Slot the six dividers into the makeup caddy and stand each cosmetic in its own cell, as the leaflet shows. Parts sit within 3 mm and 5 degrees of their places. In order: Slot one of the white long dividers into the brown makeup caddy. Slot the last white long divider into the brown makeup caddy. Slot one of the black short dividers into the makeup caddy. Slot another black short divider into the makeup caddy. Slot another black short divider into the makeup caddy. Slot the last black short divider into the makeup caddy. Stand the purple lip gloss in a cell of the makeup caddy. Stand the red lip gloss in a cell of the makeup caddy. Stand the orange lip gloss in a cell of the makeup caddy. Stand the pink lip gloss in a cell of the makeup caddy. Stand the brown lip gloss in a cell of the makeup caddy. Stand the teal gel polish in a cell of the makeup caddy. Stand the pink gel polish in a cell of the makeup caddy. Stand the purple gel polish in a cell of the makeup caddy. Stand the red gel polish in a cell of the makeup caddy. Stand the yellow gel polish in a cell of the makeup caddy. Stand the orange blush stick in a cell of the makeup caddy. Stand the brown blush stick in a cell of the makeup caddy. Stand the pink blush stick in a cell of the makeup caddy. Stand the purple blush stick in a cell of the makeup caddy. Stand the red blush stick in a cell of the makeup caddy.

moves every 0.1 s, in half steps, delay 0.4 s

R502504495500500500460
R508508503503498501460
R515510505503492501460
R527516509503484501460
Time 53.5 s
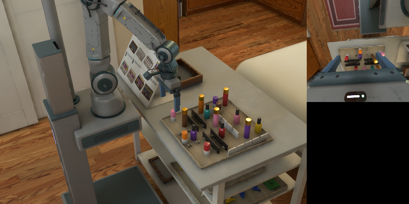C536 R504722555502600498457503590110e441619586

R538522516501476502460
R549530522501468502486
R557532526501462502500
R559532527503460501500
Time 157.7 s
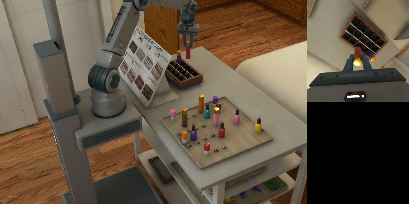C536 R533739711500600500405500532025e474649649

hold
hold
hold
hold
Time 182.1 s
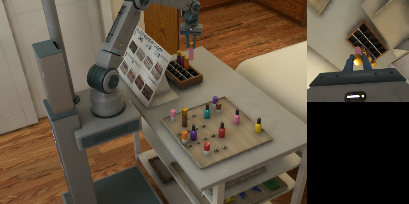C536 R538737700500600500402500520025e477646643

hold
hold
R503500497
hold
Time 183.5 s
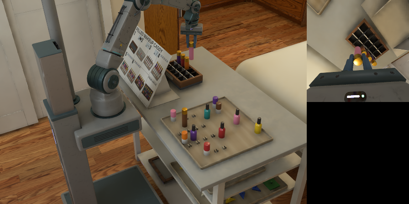C536 R539736700500600500402500519025e477646643

R499582496
R499574498
R500564496
R501544497
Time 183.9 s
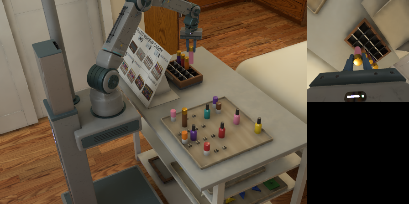C536 R538745700500600500402500519025e479648645

R501526497e488524535
R501510497
hold
hold
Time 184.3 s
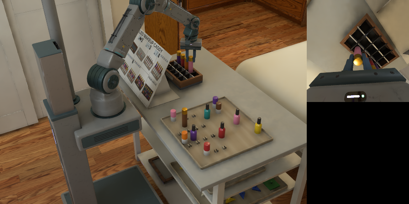C536 R538760700500600500402500519025e482654648

hold
R499504498
R497508499
R499512498
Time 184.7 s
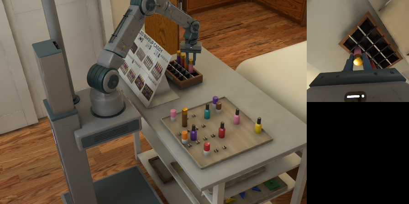C536 R538763700500600500402500519025e482655650

R499512498502500499510
R501508497502500499509
R500502496
R501490497
R501474497
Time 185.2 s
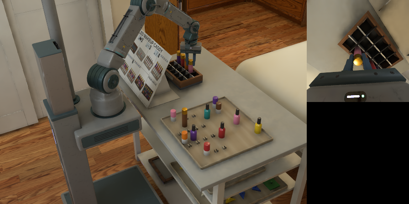C536 R538764700500600500402500519025e483656650

R502450495
R501436487
R502440467
R503460441498500501512
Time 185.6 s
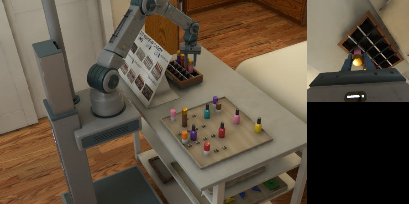C536 R538764700500600500402500519034e483655650

R506482414
R507498395
R504504387
R502506386
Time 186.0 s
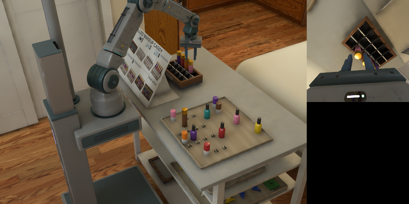C536 R538753698500600500402500519034e480649645

R497506386
R495506384
R493506385e477476472
R491506386e475478473
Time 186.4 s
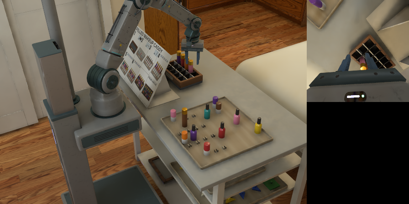C536 R538750678500600500402500519046e479642635

R487506387e474476471
R485506386500502500500
R480506386
R476506387
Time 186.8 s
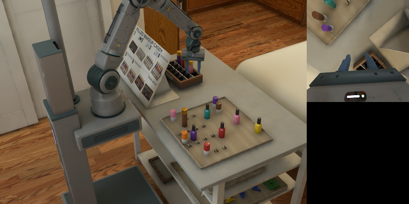C536 R537751656500600500402500519046e478636625

R475506390
R473506390
R471506391
R468508392
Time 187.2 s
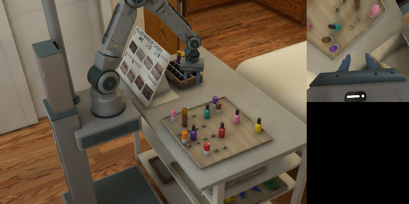C536 R533752633500600500402500520046e476631615

R470508404
R475506422
R485504448
R491504469
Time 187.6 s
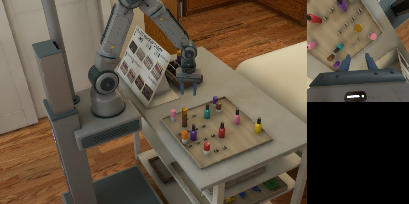C536 R527753611500600500402500520046e473628605

R497504486
R500504494
hold
hold
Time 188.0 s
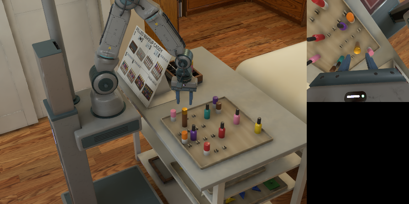C536 R521753595501600500402500520046e471626598

R502514495
R504524494
R504540494
R504550494
R502556495
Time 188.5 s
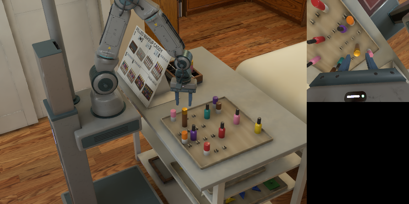C536 R521753594500600500402500520046e471626598

R503552497
R501538497
R501524497
hold
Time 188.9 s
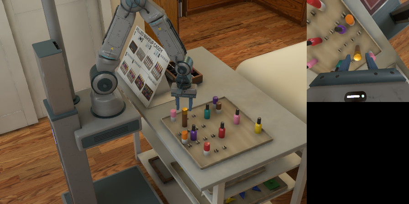C536 R521761593500600500402500520046e477629598

R501506497
hold
R501504497500500500460
R501504497500500500460
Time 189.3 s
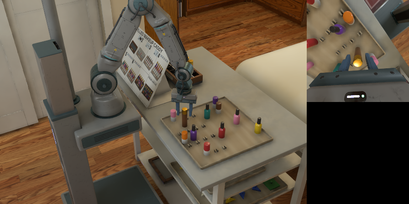C536 R521768593500600500402500520046e484632597

R500504496501500502460
R500504496501500502490
R501504497500500500490
R501504497500500500490
hold
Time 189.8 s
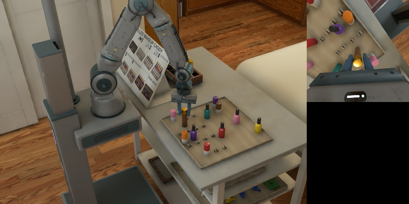C536 R521768593500600500402500520025e484632597

hold
hold
hold
R503492497
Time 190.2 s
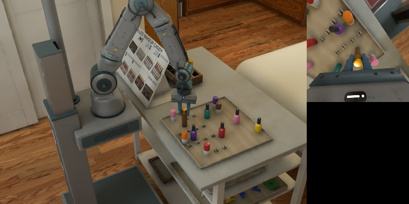C536 R521768593500600500402500520025e484632597

R504478499
R505460509
R511450524e435472542
R523456549498502501500
R533470575
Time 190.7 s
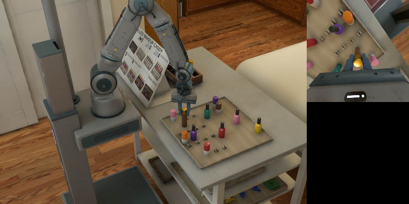C536 R521767593500600500402500520025e484632597

R539478592500502500500
R541480598
R541480598
R538480601500502500500
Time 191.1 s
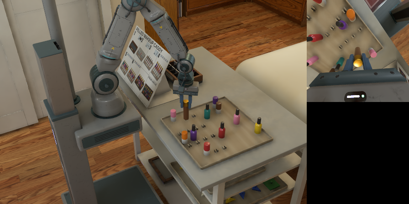C536 R524758598500600500402500521025e476629601

R533478603
R529480605502502499500
R526480603
R525480604
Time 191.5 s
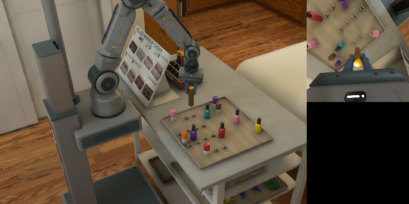C536 R532753618500600500402500522025e476630610

R521478605500502500500
R517478607
R514478606500502500500
R511480607e491530572
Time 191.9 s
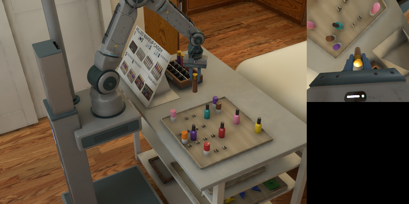C536 R538748640500600500403500523025e476633618

R508480606502502499500
R506480605
R502482591
R501486577501502502500
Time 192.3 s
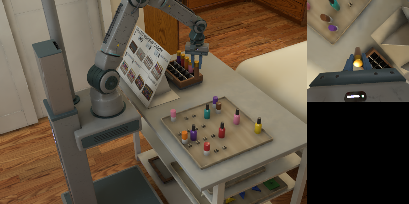C536 R542743662500600499403500525025e477636627

R500490551
R502496527
R501498508
R502502499
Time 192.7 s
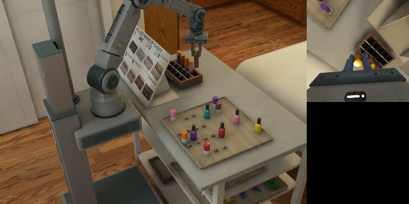C536 R543739683500600500403500525025e478642636

hold
hold
hold
hold
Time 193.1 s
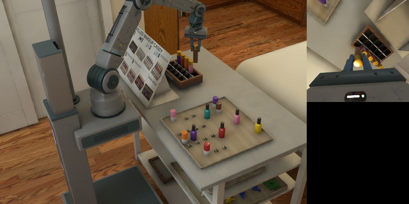C536 R543737691500600500404500526025e479645640

hold
R500510496
R500524496
R498546494
R498564494
R498576494
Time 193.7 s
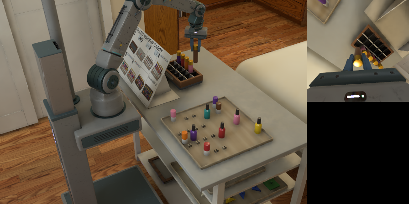C536 R543737691500600500404500526025e479645640

R498582494
R500576496
R500566496
R501544497502500499500
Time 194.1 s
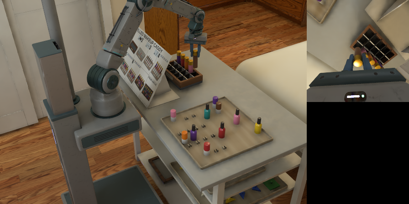C536 R543747690500600500404500526025e480647641

R499526498
hold
hold
hold
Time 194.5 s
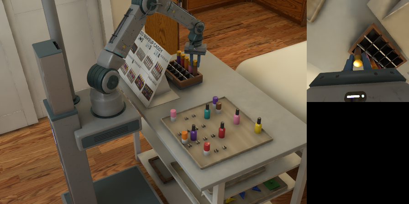C536 R543761690500600500404500526025e484652645

R501508497e482516532
R500514500e483518534
R498516501
R499512498500500500510
R500508496500500500509
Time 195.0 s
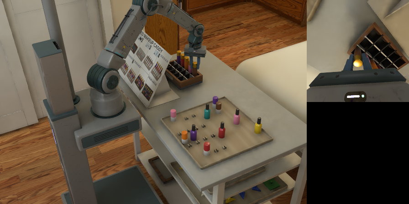C536 R543763690500600500404500526025e485653645

R501504497
R501490497
R501474497
R502452495
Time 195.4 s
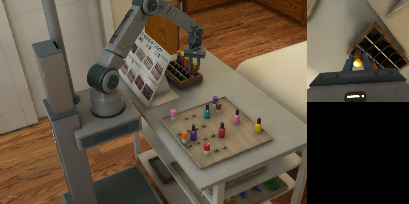C536 R543765690500600500404500526035e485654647

R503436490
R504442471500502500500
R505462447500502500503
R507486418500504500500
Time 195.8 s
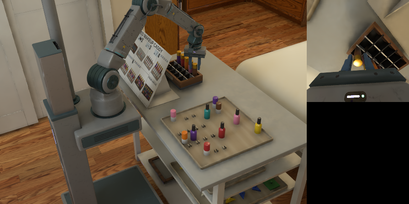C536 R543763690500600500404500526034e484654646

R509502400500504500500
R511512389500504500500
R513514388500504500500
R512514386500504500500
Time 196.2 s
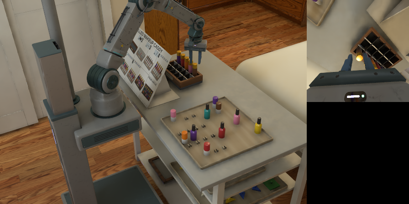C536 R543752685500600500404500527036e481647641

R511514387499504503500
R511512387499504503500
R511514389500506500500e494488483
R511514387
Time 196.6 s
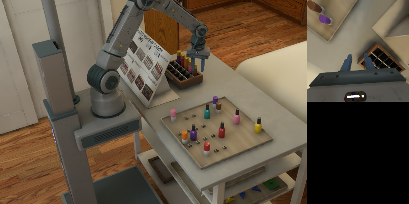C536 R545753664501600500405501530037e482641631

R511514387500504500500
R512512386498504501500
R512512391498506501500
R511512404
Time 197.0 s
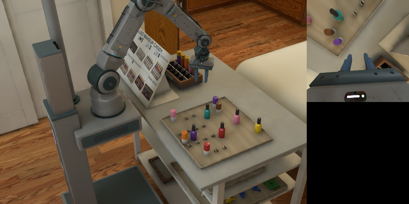C536 R546756642500600500406500533037e485639622

R508512420500504500500
R505508445
R501504468
R499502487
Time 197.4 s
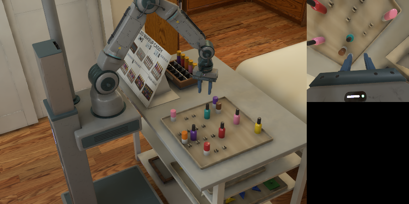C536 R548758619500600500407500536037e488638613

R497500497
hold
hold
hold
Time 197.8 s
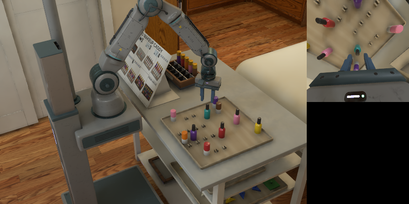C536 R550759607500600500407500538037e490638607

hold
R490496502
R486494503
R484494504
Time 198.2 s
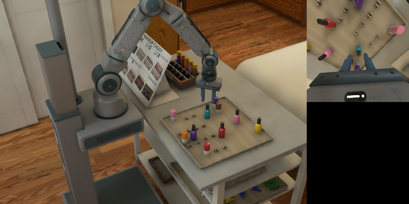C536 R550760606500600500407500538037e488637608

R488496502
R496500500
hold
hold
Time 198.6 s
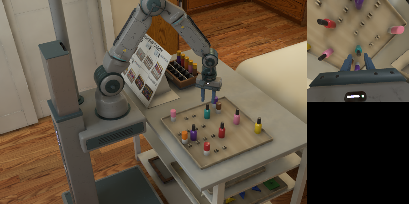C536 R550759607500600500407500538037e486635608

hold
hold
hold
hold
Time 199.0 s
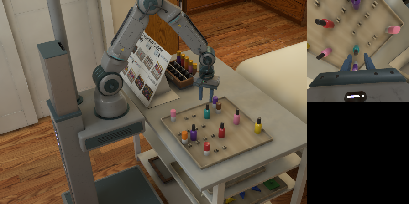C536 R548758608500600500407501538037e485635608

hold
hold
hold
hold
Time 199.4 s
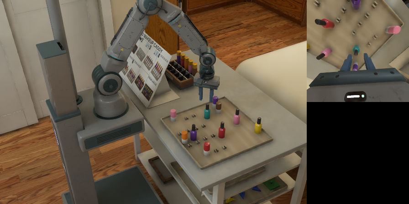C536 R548758608500600500407500538037e486635608

hold
R499502496
R502504495
R502504495
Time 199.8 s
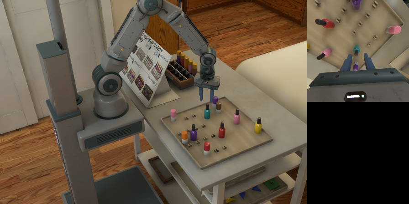C536 R548759607500600500407500538037e486635608

hold
hold
hold
hold
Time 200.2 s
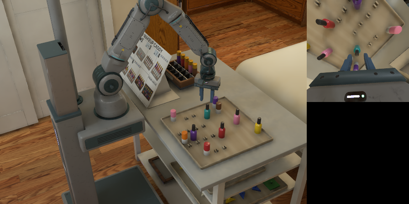C536 R549759607500600500407500538037e486635608

R496506501
R501516502
R504532500
R506542500
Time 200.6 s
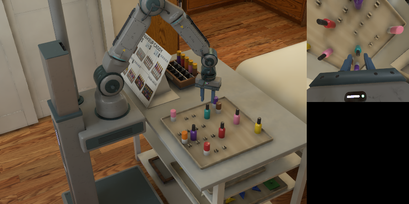C536 R550759607500600500407500538037e486635608

R506548498
R503544497
R500532496
R499518496
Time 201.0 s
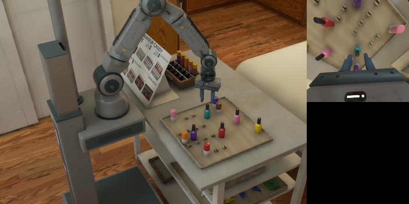C536 R549762608500600500407500538037e488636609

R497508499
hold
hold
R497500497500500500463
